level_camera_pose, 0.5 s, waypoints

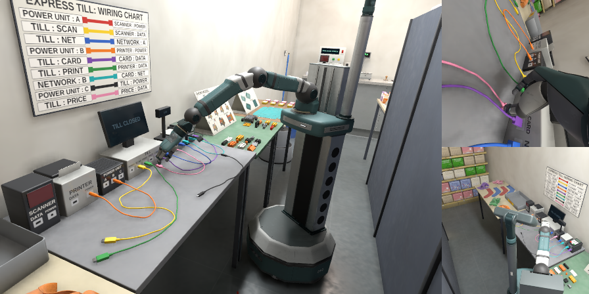R -229 500 1102, -33 92 22, -57 0 -82, 16, tips 15 25 125, 15 69 126, 6 44 74. Base. Camera 1343, 2 36 93, 100 -5 0
R443625526467592522443500418016t500500500i500500500m500500500 B500500500

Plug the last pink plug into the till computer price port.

R442629526467592523443500418016i500499500
